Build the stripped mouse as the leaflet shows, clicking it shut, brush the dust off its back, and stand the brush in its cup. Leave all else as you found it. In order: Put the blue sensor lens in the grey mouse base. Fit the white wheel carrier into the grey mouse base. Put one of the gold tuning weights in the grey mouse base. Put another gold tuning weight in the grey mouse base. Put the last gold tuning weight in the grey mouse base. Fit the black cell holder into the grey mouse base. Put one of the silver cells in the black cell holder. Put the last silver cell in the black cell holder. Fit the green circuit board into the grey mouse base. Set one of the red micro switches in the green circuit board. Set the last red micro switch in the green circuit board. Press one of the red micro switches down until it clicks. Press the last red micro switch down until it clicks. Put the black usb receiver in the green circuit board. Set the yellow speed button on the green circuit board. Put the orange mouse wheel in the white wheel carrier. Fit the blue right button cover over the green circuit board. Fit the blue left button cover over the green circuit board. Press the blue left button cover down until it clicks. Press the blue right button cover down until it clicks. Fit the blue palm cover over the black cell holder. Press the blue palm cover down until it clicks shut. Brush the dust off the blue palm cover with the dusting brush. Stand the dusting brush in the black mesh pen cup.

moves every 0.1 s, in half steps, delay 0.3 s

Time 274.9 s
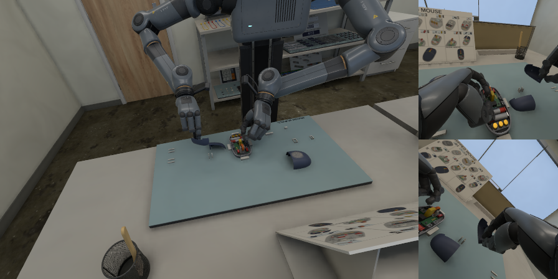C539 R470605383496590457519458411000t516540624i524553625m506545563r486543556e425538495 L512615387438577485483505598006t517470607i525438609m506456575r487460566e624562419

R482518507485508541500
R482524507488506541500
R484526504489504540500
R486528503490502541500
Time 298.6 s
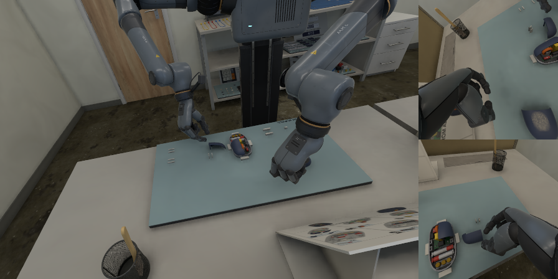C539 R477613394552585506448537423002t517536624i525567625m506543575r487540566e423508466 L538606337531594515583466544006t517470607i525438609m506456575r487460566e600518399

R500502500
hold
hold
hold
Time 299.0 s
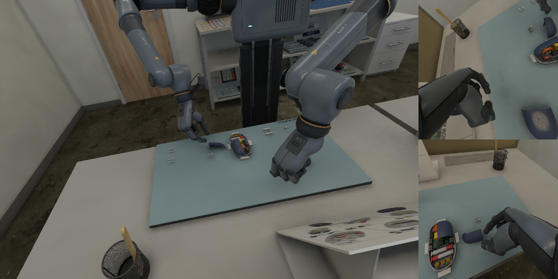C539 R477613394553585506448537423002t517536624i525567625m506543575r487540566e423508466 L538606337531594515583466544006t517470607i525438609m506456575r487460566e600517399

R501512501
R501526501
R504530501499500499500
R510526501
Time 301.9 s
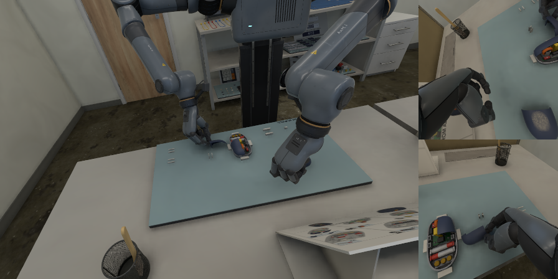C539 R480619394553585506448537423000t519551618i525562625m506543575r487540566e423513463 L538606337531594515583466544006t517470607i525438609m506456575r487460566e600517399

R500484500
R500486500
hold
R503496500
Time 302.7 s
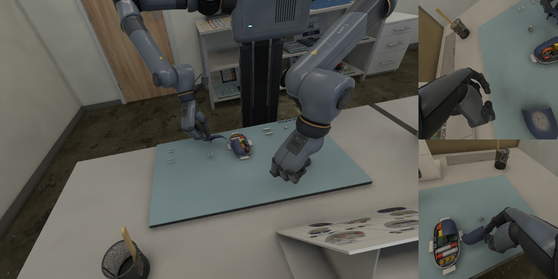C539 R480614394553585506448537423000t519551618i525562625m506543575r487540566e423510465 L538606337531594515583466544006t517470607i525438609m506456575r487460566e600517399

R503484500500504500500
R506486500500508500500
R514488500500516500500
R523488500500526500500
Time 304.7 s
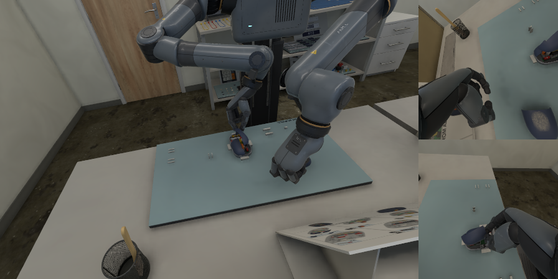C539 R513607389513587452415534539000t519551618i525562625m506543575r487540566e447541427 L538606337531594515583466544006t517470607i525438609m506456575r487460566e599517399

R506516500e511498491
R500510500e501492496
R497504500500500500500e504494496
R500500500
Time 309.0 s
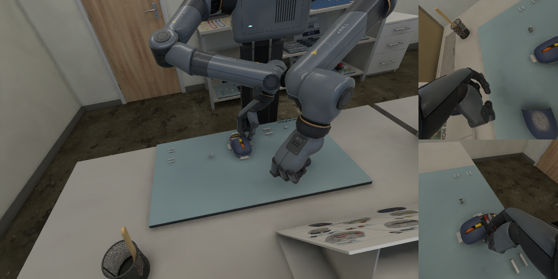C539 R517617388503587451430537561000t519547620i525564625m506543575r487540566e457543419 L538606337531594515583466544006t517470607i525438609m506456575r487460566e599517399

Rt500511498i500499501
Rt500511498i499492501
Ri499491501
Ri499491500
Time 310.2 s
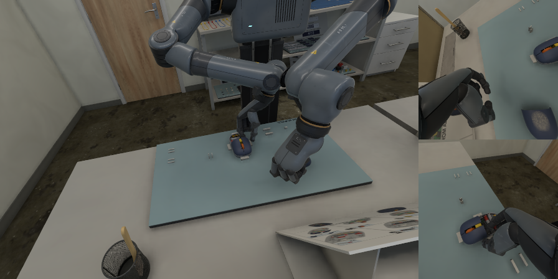C539 R517617388503587451430537561000t517539622i525567625m506543575r487540566e457543419 L538606337531594515583466544006t517470607i525438609m506456575r487460566e599517399

Ri499495501
Ri499494500
Ri500497500
Ri500499499
Ri500502500
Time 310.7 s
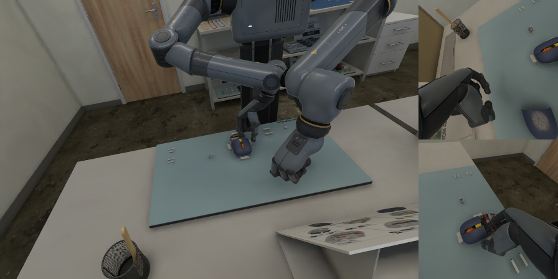C539 R517617388503587451430537561002t517536623i525568625m506543575r487540566e457543419 L538606337531594515583466544006t517470607i525438609m506456575r487460566e599517399

Ri500502500
Ri500502500
hold
hold
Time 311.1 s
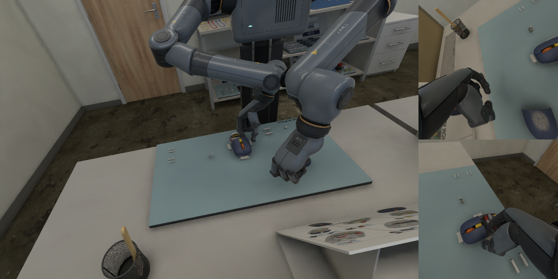C539 R517617388503587451430537561002t517536623i525566625m506543575r487540566e457543419 L538606337531594515583466544006t517470607i525438609m506456575r487460566e599517399

R500498506
R500496511
R497496514
R499494513
R500490508
R501484504
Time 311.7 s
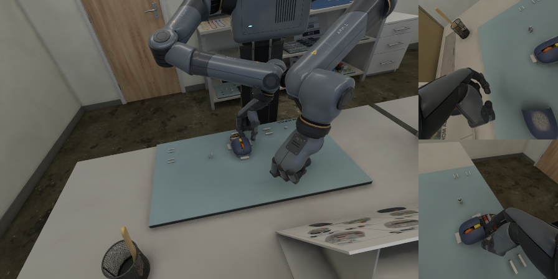C539 R517617389503587451430537561002t517536623i525567625m506543575r487540566e457543420 L538606337531594515583466544006t517470607i525438609m506456575r487460566e599517399

R500478500
R499474499500498500500
R499472499503488500500
R497474497506476500500
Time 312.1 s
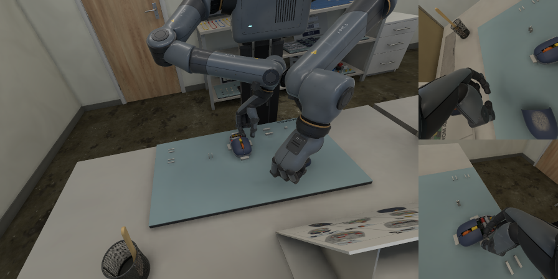C539 R517614391503587451430537561002t517536623i525567625m506543575r487540566e456542420 L538606337531594515583466544006t517470607i525438609m506456575r487460566e599517399

R494478497509460503500
R491484494511446506500
R491490494513438507500
R491492494513436507500
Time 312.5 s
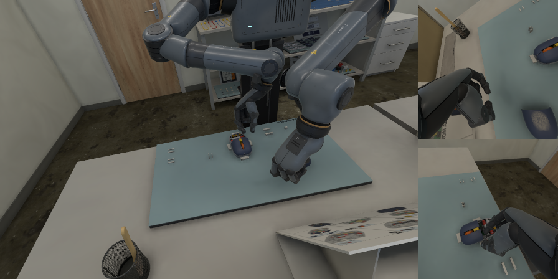C539 R517608390509589455423535553002t517536623i525567625m506543575r487540566e454539420 L538606337531594515583466544006t517470607i525438609m506456575r487460566e599517399

R491494494511436508500
R493496493511436508500
R493496493510436510500
R494496494507436513500
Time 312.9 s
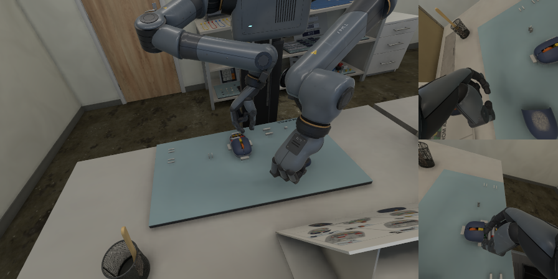C539 R515606390523593470405528515002t517536623i525567625m506543575r487540566e450531420 L538606337531594515583466544006t517470607i525438609m506456575r487460566e599517399

R494498494506438514500
R497498494506436514500
R496500496504436516500
R496502496502436516500
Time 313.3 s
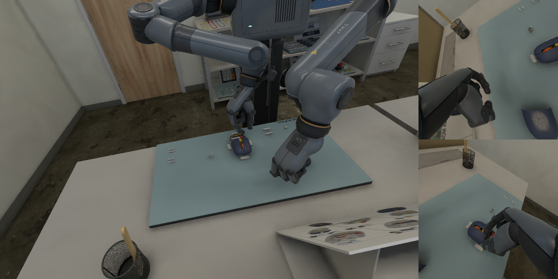C539 R514606389525596488407521471002t517536623i525567625m506543575r487540566e447525422 L538606337531594515583466544006t517470607i525438609m506456575r487460566e599517399

R496502496500438514500
R497502497499436513500
R497504497497436514500
R497506497494438514500
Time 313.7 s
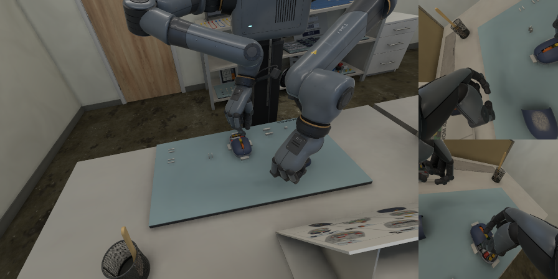C539 R513606388517599501428513432002t517536623i525567625m506543575r487540566e444519423 L538606337531594515583466544006t517470607i525438609m506456575r487460566e599517399

R497508500493440513500
R496510499494442511500
R497512500496456507500
R499512501496472504500
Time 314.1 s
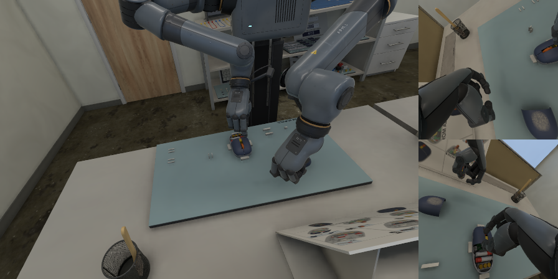C539 R512608387505600504466505406002t517536623i525567625m506543575r487540566e441515426 L538606337531594515583466544006t517470607i525438609m506456575r487460566e599517399

R500510500497486503500
R500508500
hold
R500502500
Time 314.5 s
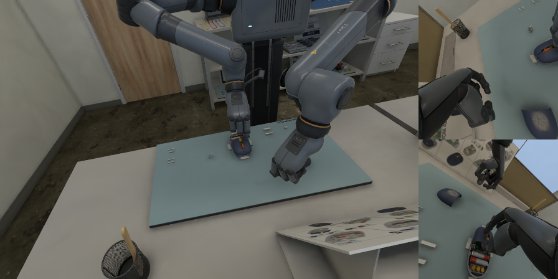C539 R511610387500600501495501400002t517536623i525567625m506543575r487540566e439513429 L538606337531594515583466544006t517470607i525438609m506456575r487460566e599517399

hold
hold
R499504501
R497508503499500499500
R499508501
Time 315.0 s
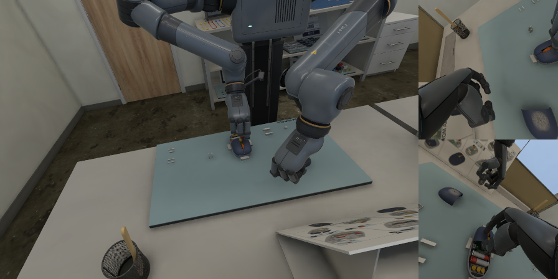C539 R511611387499600501495501400002t517536623i525567625m506543575r487540566e439513429 L538606337531594515583466544006t517470607i525438609m506456575r487460566e599517399

R500506500
R500510500
R501514501
R500522503i500502501
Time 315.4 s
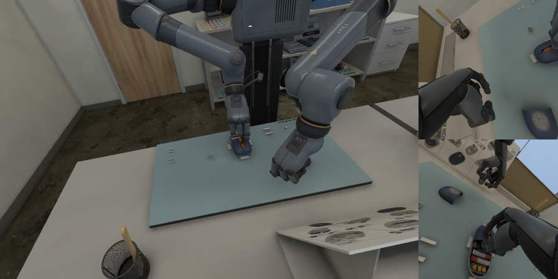C539 R511612387500600500495500400002t517536623i525567625m506543575r487540566e439514429 L538606337531594515583466544006t517470607i525438609m506456575r487460566e599517399

R500528503i500504502
R500532506i500506502
R501534507i501508503
R500536508t501500500i501511503
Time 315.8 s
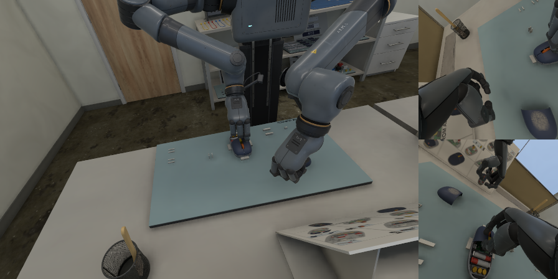C539 R511613386500600498495498400001t517536623i525563623m506543575r487540566e439515429 L538606338531594515583466544006t517470607i525438609m506456575r487460566e599517399

Rt501501500i501512503
Ri501514503
R499534507t501502500i501515503
R500522506i501515503
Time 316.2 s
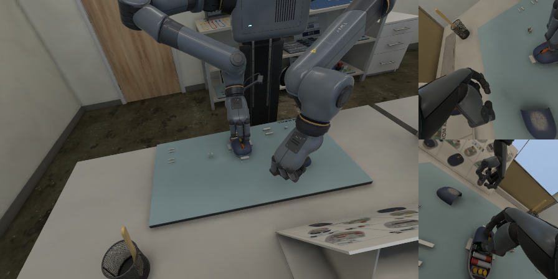C539 R511613386500600496495496400001t517535624i525563623m506543575r487540566e439516429 L538606338531594514583466544006t517470607i525438609m506456575r487460566e599517399

R500508506
R500498503t499499500i500502502
R496488499t499499500
R482486496i499494500
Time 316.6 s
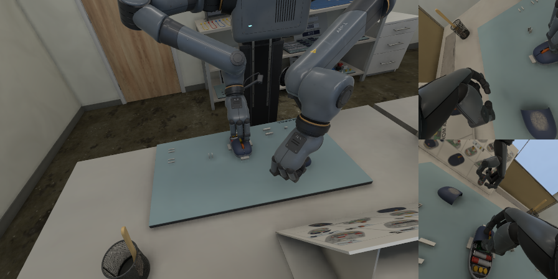C539 R511613387500600497495497400001t518537624i525566624m506543575r487540566e439516429 L538606338531594515583466544006t517470607i525438609m506456575r487460566e599517399

R469490497i500496500
R460498497i500499499
R462502496
R476508496
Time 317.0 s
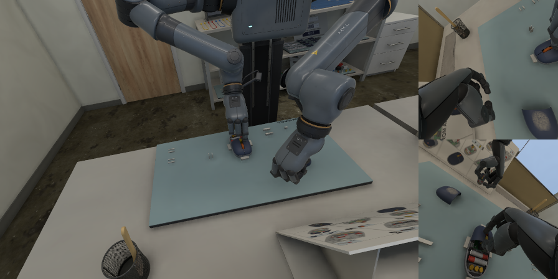C539 R508611386500600500495500400002t517536624i525566625m506543575r487540566e438513430 L538606337531594515583466544006t517470607i525438609m506456575r487460566e599517399

R491512497
R500514500
R501516501
R501520504i500501501
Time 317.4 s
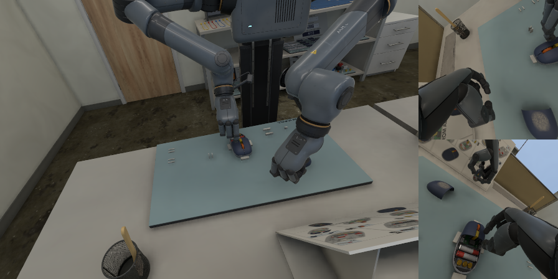C539 R502612386500600500495500400002t517536624i525566624m506543575r487540566e434512435 L538606337531594515583466544006t517470607i525438609m506456575r487460566e599517399

R501526504i500502502
R500530506i500504502
R500534506
R500536508i501509503
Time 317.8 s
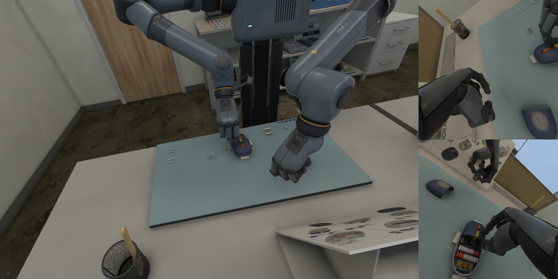C539 R502613385500600498495498400001t517536624i525565624m506543575r487540566e434512435 L538606338531594515583466544006t517470607i525438609m506456575r487460566e599517399

Ri501511503
Ri501514503
R500532508i501516503
R500522508i501517503
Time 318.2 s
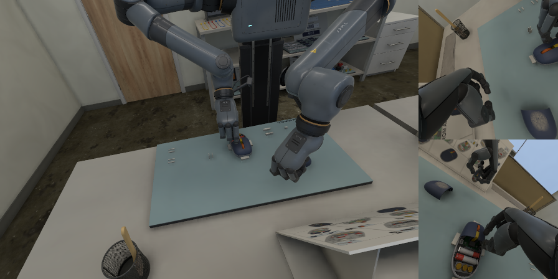C539 R502614385501600496495496400000t517536624i525562623m506543575r487540566e434513435 L538606338531594515583466544006t517470607i525438609m506456575r487460566e599517399

R500508506e507490490
R500496503e506488494
R503488500
R503486500i500497500
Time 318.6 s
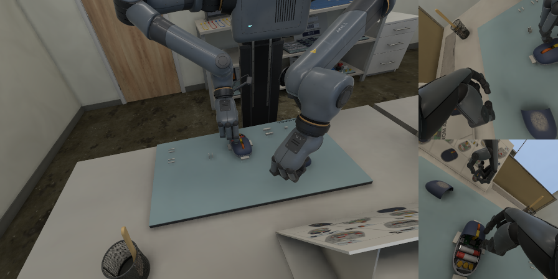C539 R502613386501600497495498400002t517536624i525567624m506543575r487540566e434513435 L538606338531594515583466544006t517470607i525438609m506456575r487460566e599517399

Ri499490499
Ri499489499
Ri499493499
hold
